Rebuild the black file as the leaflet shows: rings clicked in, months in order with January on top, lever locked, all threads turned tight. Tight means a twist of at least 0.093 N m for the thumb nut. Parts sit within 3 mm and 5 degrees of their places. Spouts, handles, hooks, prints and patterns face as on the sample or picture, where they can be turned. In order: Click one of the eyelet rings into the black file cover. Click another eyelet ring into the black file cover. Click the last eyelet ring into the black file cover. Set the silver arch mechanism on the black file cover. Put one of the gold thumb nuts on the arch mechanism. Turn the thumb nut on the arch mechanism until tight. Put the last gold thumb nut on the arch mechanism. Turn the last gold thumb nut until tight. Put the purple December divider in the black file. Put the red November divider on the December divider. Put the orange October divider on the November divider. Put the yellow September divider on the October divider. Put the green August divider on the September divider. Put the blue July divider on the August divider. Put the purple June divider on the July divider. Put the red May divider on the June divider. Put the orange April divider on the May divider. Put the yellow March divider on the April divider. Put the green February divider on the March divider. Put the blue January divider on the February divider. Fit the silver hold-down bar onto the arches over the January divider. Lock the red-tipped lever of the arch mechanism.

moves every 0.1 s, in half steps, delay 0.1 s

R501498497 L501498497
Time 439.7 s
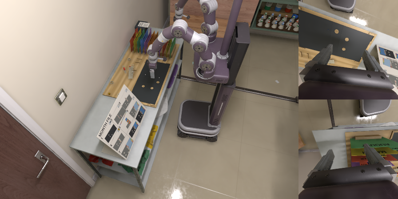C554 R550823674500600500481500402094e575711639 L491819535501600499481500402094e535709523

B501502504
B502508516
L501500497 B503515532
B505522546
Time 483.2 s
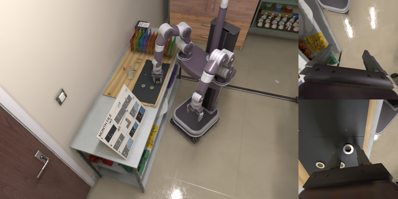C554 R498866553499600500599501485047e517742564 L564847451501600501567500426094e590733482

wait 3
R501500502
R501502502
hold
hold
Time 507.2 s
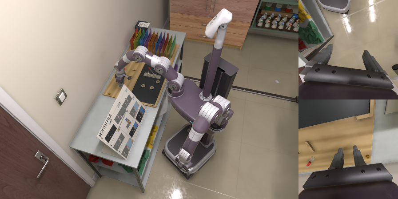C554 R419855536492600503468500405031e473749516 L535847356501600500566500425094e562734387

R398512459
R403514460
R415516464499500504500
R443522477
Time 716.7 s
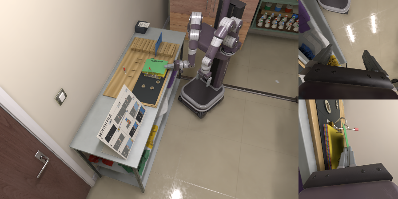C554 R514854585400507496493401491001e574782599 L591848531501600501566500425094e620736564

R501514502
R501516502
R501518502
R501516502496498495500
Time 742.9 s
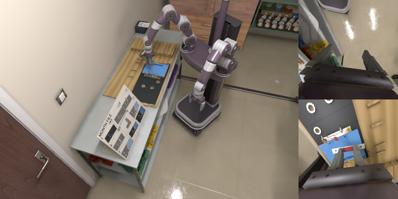C554 R481841584497600496412500548031e524729598 L570847473501600501566500425094e599736506

R529560471476478509500
R511556487478486509500
R501540498484492509500
R500520500491496505500
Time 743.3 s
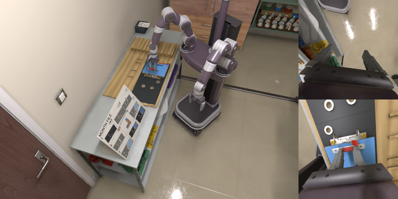C554 R489851577494598483406501535031e522733597 L570848473501600501566500425094e599736506

R502506501497498503500
hold
hold
R501504502
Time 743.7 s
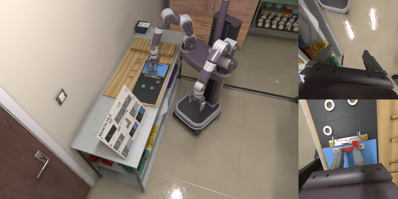C554 R489855577492597477405500532031e522736598 L570847473501600501566500425094e599736506

R501510502
R502514501
R502514501
R502512501
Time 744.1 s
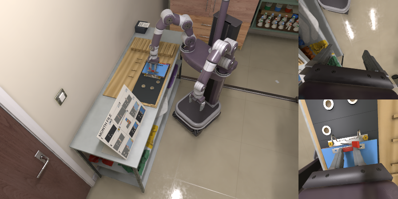C554 R489857577492597477405500532031e521738598 L570847473501600501566500425094e599736506

R502510501
R502508499
R500504500
R502502501
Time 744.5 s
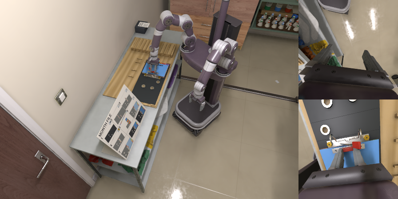C554 R489860577492597477405500532031e520740598 L570847473501600501566500425094e599736506

R502500501
hold
hold
R501504502
R501512502
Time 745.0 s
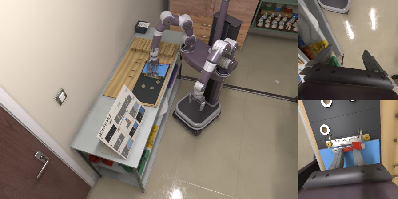C554 R489860577492597477405500532031e520740598 L570847473501600501566500425094e599736506

R500514500
R502514501500500500510
R502508501500500500508
hold
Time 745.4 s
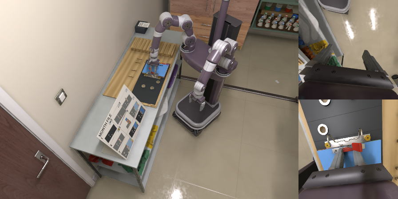C554 R489863577492597477405500532039e519743597 L570847473501600501566500425094e599736506

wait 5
R501498502
hold
hold
hold
R502494499
R502488501
R506476507
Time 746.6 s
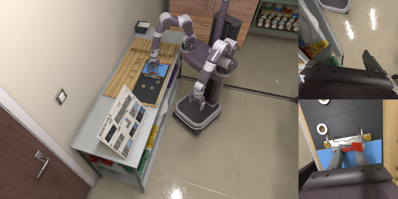C554 R489863578492597477405500532039e518743597 L570847473501600501566500425094e599736506

R509462510
R510432507
R508408500500500500461
R498414478
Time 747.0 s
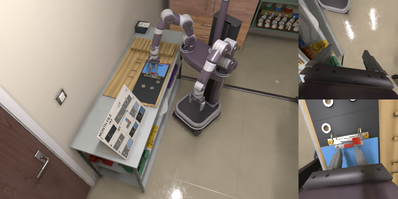C554 R490857579492597477405500532039e523735599 L570847473501600501566500425094e599736506

R481438462
R463476471
R453508495
R453530511
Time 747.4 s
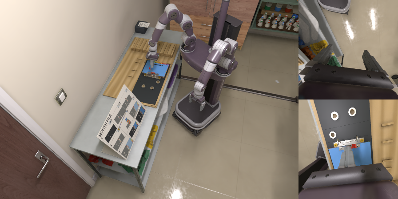C554 R487842574492597477405499532000e527728598 L570847473501600501566500425094e599736506

R457538517
R465544514
R470548511
R476552509
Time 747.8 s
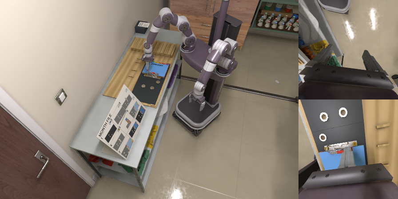C554 R476850576493597477405501532000e517735598 L570847473501600500566500425094e599736506

R483554507
R491546505
R495534504
R499518502
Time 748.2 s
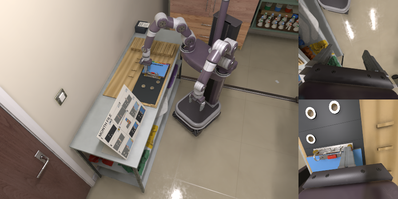C554 R472860577493597477405500532000e509744597 L570847473501600501566500425094e599736506

hold
R502500499
hold
R502498499
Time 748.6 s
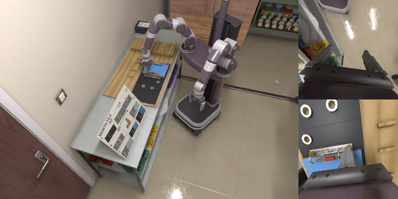C554 R472864578492597477405500532000e508746597 L570847473501600500566500425094e599736506

R502488499
R502472499
R497448503
R489428505500500500540
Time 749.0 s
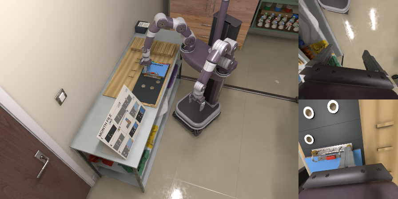C554 R472860577492597477405500532000e509744598 L570848473501600501566500425094e599736506

R478422511500500500540
R470426513500500500540
R474444510500500500520
R485464506
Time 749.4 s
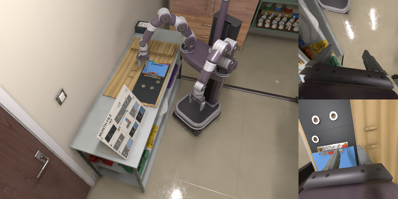C554 R466845579492597477405500532060e515736600 L570847473501600501566500425094e599736506

R495484504
hold
R500498500
hold
hold
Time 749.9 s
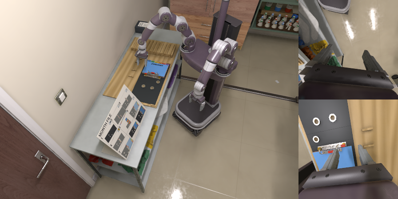C554 R465842580492597477405500532060e516734601 L570847473501600501566500425094e599736506

hold
hold
hold
hold
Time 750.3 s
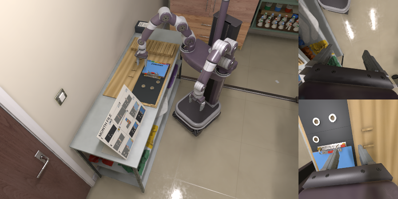C554 R465842580492597477405500532060e516734601 L570847473501600501566500425094e599736506

hold
hold
hold
hold
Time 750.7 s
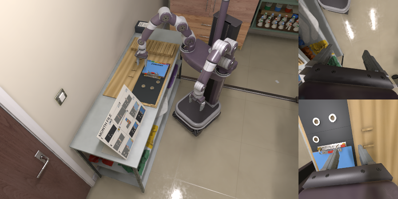C554 R465842580492597477405500532060e516734601 L570847473501600501566500425094e599736506

done
